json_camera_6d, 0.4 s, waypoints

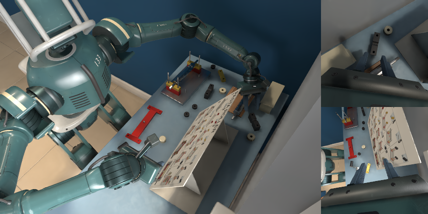R -25 157 727, 33 8 94, 84 43 -33, 50. L 401 1 1079, 14 91 40, -98 17 -4, 37. Base. Camera 950, -7 -60 -80
{"right": {"position": [-0.025, 0.157, 0.727], "rotation": [0.436, -0.897, -0.075, 0.836, 0.434, -0.334], "gripper": 0.050}, "left": {"position": [0.401, 0.001, 1.079], "rotation": [0.104, 0.386, -0.917, -0.984, 0.171, -0.040], "gripper": 0.037}, "base": [0.000, 0.000, 0.000]}

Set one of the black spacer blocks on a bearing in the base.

{"right": {"position": [-0.025, 0.157, 0.727], "rotation": [0.436, -0.897, -0.075, 0.836, 0.435, -0.335], "gripper": 0.050}, "left": {"position": [0.410, 0.042, 1.098], "rotation": [0.103, 0.386, -0.916, -0.985, 0.171, -0.039], "gripper": 0.037}, "base": [0.000, 0.000, 0.000]}
